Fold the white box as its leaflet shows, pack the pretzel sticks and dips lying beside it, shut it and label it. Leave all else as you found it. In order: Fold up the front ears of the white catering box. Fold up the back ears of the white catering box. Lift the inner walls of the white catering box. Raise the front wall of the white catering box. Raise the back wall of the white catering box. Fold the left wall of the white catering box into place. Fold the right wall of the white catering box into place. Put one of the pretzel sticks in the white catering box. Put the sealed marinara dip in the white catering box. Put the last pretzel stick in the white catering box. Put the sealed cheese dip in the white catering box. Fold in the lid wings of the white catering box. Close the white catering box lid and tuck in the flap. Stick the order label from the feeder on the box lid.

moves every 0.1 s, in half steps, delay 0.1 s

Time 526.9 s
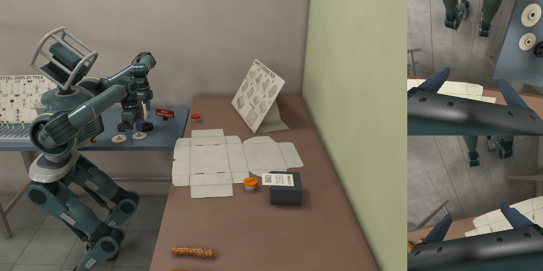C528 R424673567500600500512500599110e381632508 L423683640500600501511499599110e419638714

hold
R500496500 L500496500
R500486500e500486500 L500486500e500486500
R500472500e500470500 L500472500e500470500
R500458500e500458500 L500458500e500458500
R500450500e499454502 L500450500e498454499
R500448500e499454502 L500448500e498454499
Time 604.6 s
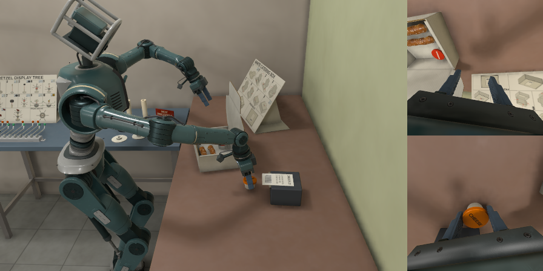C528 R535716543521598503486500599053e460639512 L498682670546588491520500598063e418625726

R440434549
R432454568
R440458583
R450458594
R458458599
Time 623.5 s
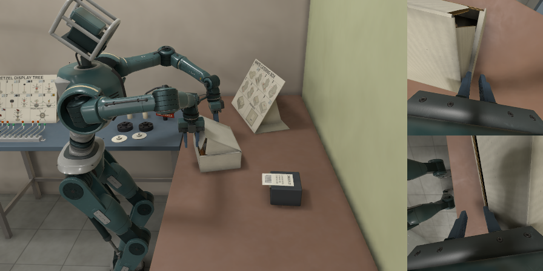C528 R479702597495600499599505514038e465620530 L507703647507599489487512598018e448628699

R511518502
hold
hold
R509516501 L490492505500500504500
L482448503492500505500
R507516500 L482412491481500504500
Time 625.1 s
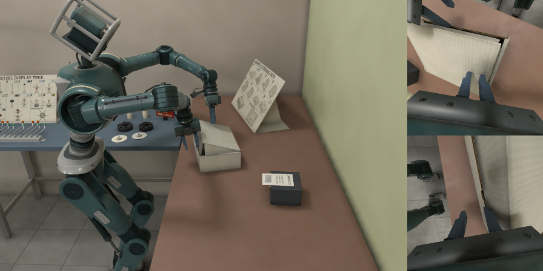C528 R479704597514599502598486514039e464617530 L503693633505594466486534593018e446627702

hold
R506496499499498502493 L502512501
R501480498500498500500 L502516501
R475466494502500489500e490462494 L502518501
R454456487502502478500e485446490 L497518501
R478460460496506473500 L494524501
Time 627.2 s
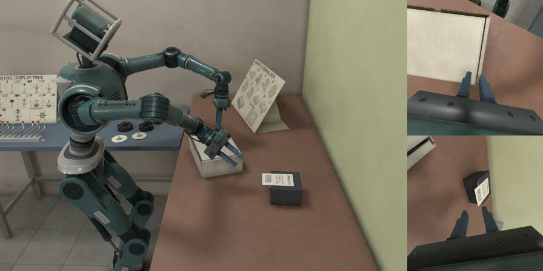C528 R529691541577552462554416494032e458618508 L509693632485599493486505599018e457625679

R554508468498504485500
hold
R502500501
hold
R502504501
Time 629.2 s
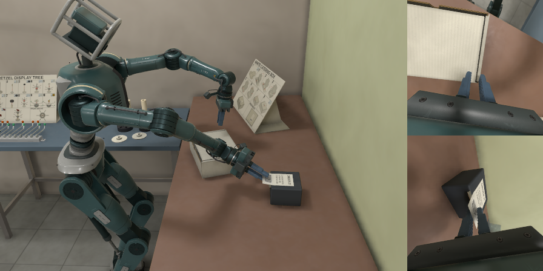C528 R551703531581540458542409495007e463633517 L510693632483598498486500599018e459625675

hold
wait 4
R497506501
hold
R497504501
R497502501
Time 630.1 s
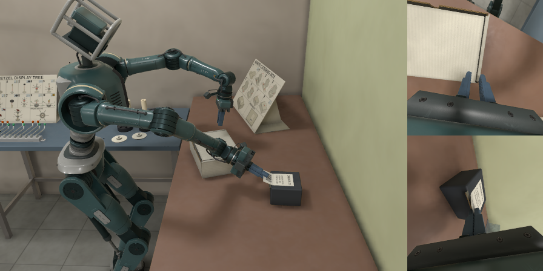C528 R551702531582539457540409495000e463633517 L510693632483598498486500599018e459625675

R497498501
R498478499
R498456499
R500442500e493458486
R503440499e494456491
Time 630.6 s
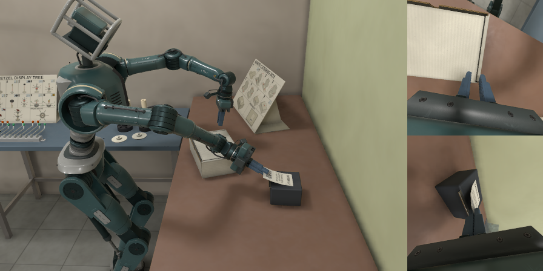C528 R551696531581540458541409495000e462630515 L510693632483598498486500599018e459625675

R504442498
R503448499
R502466501
R503486499
R501500498
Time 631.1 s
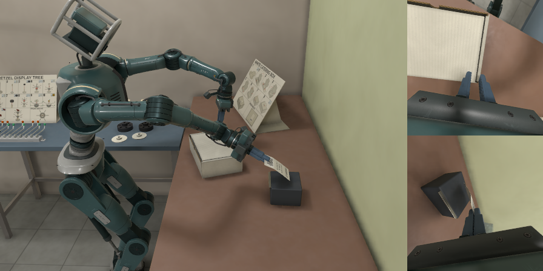C528 R552684531581540458542409494000e460621513 L510693632483598498486500599018e459626675

hold
R494500506
R472498532500494500500
R447498564502488501500
R434498581502486501500
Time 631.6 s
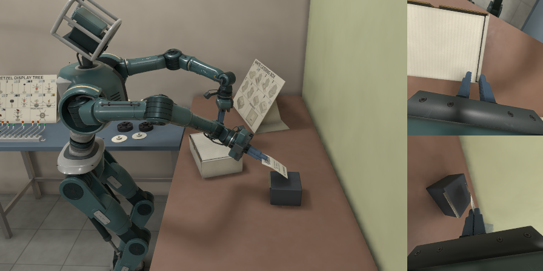C528 R548684535583540460542409496000e460620513 L510693632483598498486500599018e459626675

R432502584501486503500
R432504584499486502500e507486523
R431502586500486500500e509488530
R429502588500486500500e510492533
R432504584499486502500e511498535
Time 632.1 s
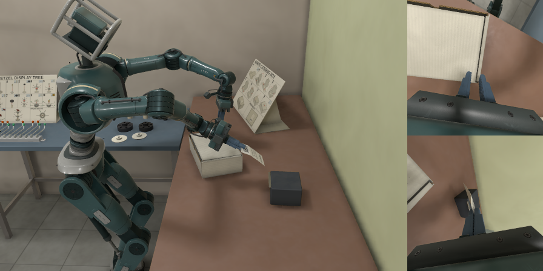C528 R531684558587541472543410500000e461617516 L510693632483598498486500599018e459625675

R432504584499484502500e511500538
R431502586500484500500e512500548
R431502586501486498500
R429502588499486497500
R432502584498486499500
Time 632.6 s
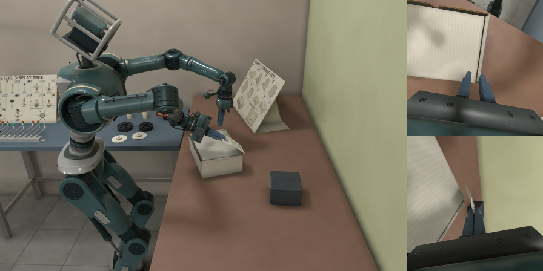C528 R513684581590541484542409506000e464617528 L510693632483598498486500599018e459626675

R438504579498486499500
R460504551
R485502519500496500500
hold
hold
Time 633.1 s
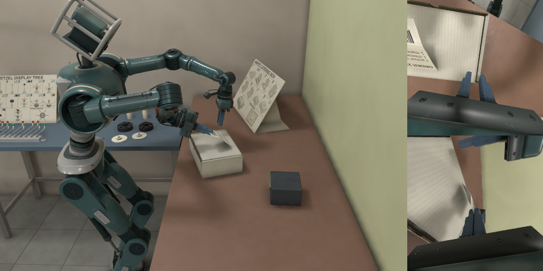C528 R502685594591540490541409510000e466620540 L510693632483598498486500599018e459626675

hold
R498520499 L495504475500494500500
R494538498 L490506449500490500500
R482550495 L489508431500488500500
R474546493 L492508431499488497500
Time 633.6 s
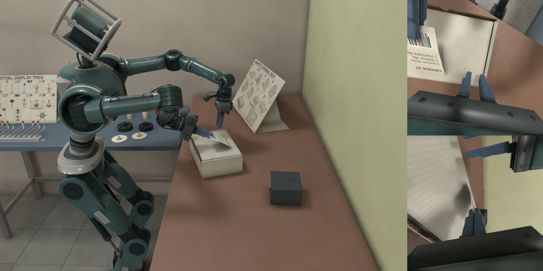C528 R501690594591540490541409510000e466622540 L509694626483598497481500598018e459626672

R475538494 L502510423500492493500
R486528496 L513510413503496488500
R489526498 L518512405504500483500
R492524497 L517518414504500483500
R494514498 L512526444503500488500
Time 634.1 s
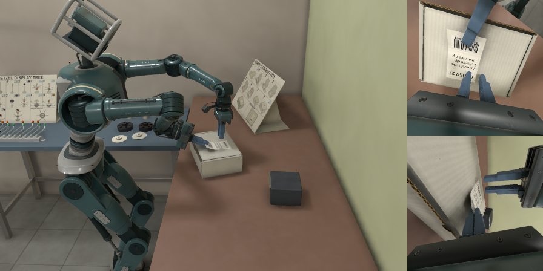C528 R497699592591540491541409510000e467629543 L511697604492600498477500597018e461628657

R496506500502500501500 L505532474
L503536495
R497502501 L500536500
L500524500
hold
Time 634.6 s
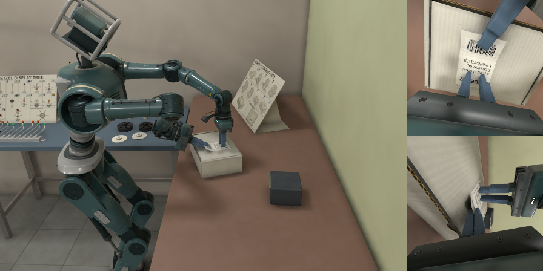C528 R496700592591540491541409510000e467631543 L512702599497600499476500597018e461632649

R499500502500500500500
hold
hold
R503502499
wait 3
R503502499500500500514
hold
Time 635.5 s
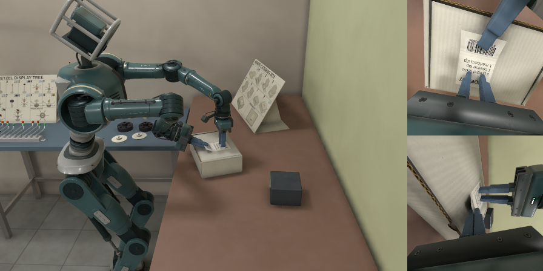C528 R496700592591539491540409510000e467631543 L512702599497600499476500597018e461632649

hold
hold
hold
hold
R500508500500500504500
R488504497498500506500
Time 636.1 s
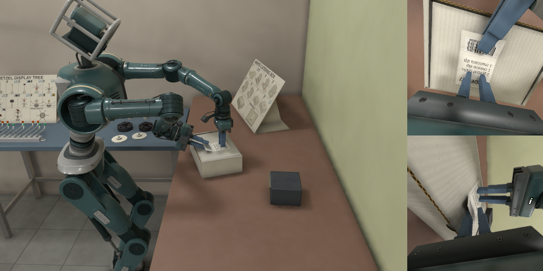C528 R496699592592538491539408510013e467631543 L512703599497600499476500597018e461632649

R472500492499500509500
R462498490498500511500
R463494491498500511500
R466490490496500514500
R467488488496500517500
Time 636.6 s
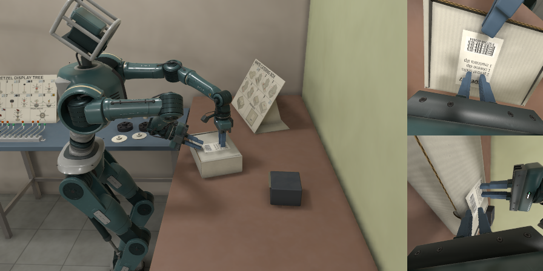C528 R489698591590543490544411511015e467630542 L512703599497600499476500597018e461632649

R467488488495502518500
R468488491495502518500
R469488492494500520500
R472488492494500520500
R483492494497500512500 L500506500
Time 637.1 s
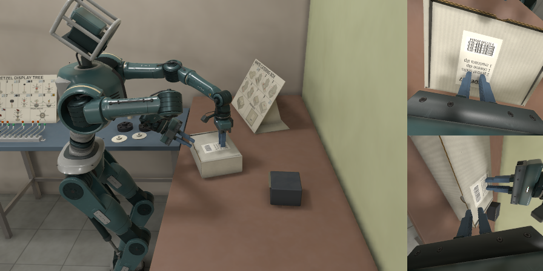C528 R480694589582556488558420514015e466626538 L512703599497600499476500597018e461632649

L494486498498500503500
L469482492497500512500
L443488485494500520500
L447514487495502518500
L471532493
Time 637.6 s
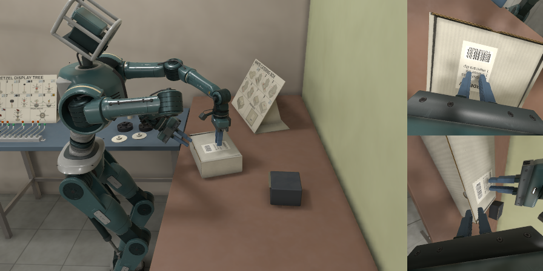C528 R478693588579561487562423515015e466625537 L506700597489599497476500597018e461631651

L493528500
L497520501
hold
L497518501
L494502498500500504500
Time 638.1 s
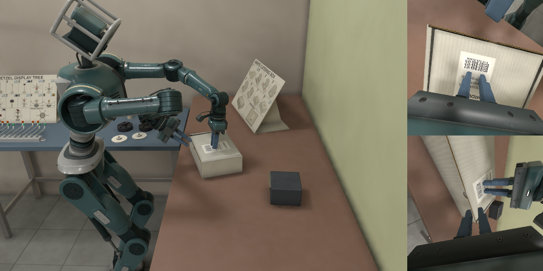C528 R477693588579561487562423515015e466625537 L502703596486599496477500597018e461632652

L489482498
L468478491495500511500
L447488487494500517500
L453516489496500517500
L477532495499500509500
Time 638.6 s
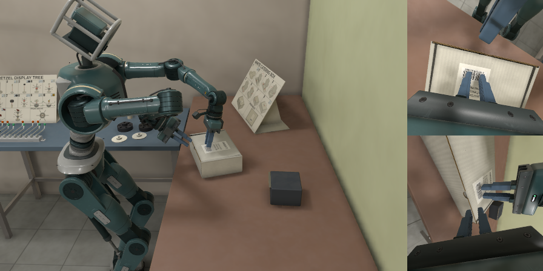C528 R478693588579561487562423515015e466625537 L494700594477597494477500597018e461632654

L494530498
L498516499
L496500500499500502500
L496480500
R500500500 L496474500499500502500
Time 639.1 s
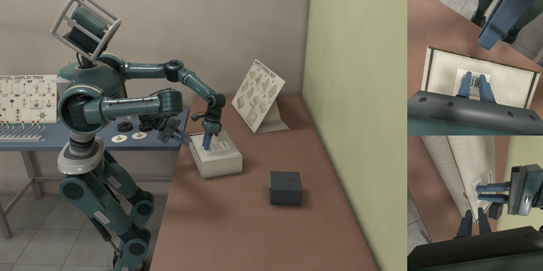C528 R478693588578561487562423515015e466625537 L493703594474596494476500597018e461633654

hold
L500496500
hold
hold
hold
R508486484499500502540 L498466511500500500540
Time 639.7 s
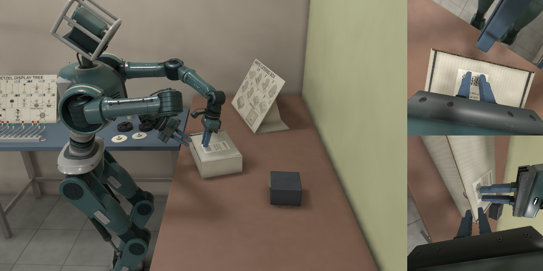C528 R478693588579561487562423515015e466625537 L492699594474596493476500597018e461632655

R515472469499500502540 L494434525501500498540
R518462461500500500540 L488430549502500494539e493444562
R518464461500500500532 L479452570502500494500
R519464462 L478462583502500494500
R522464462 L477464585503500492500
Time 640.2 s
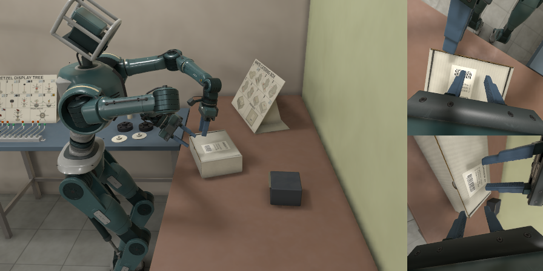C528 R481687581578561487562423515047e464618527 L490687603477597494476500597048e460622667

R519464462 L475464584503500492500
R518468464 L477466580502500494500
R510480478 L486480551502500497500
L495492518
R501500498
